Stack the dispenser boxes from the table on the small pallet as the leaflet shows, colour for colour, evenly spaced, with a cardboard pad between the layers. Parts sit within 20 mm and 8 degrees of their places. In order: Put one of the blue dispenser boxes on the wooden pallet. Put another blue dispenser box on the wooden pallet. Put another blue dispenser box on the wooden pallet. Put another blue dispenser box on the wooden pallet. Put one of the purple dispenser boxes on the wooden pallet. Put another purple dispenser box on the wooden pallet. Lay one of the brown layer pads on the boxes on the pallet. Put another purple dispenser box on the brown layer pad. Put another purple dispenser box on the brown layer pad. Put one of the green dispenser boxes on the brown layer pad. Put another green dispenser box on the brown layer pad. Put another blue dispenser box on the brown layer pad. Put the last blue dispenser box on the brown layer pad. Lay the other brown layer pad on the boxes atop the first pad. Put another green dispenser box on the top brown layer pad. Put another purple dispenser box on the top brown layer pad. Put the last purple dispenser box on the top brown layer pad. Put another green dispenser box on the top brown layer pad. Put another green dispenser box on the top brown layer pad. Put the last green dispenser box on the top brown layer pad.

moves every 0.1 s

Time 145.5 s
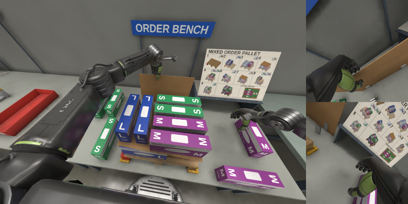C547 R618626326500600500513500599068t515505625i521588625m504588625r487589622l472591608e635554232 L511600401500600500486500401030t515476624i521431625m504431626r487430622l473428609e454554321

L498502499
hold
Lt500496500i500504500m500504500r500504500l500503500
Lt500495500i500505500m500506500r500506500l500505500
Lt500495500i500505500
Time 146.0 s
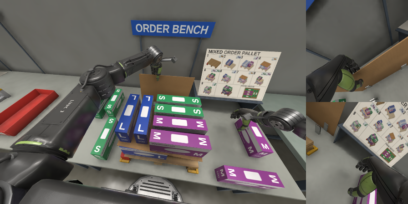C547 R618626326500600500513500599068t515505625i521588625m504588625r487589622l472591608e635554232 L511600402500600500487500401024t515473624i521434625m504434626r487433622l473430609e454554321

Lt500496500i500505500m500506500r500506500l500505500
Lt500496500i500505500m500506500r500506500l500505500
Lt500496500i500505500m500506500r500506500l500505500
Lt500496500i500506500m500506500r500506500l500505500
Lt500496500i500506500m500506500r500506500l500505500
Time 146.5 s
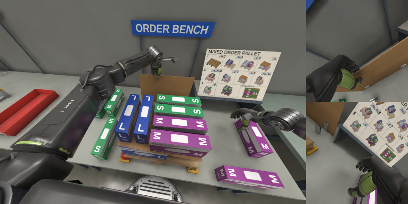C547 R618626326500600500513500599068t515505625i521588625m504588625r487589622l472591608e635554232 L511600402500600500487500401010t515467624i521441626m504443626r487442622l473438609e454554321

Lt500496500i500506500m500506500r500506500l500505500
Lt500496500i500506500m500505500r500505500l500505500
Lt500495500m500501499r500501499l500505500
Lt500495500i500501499l500505500
Lt500498499i500504498m500503498r500502499l500507500
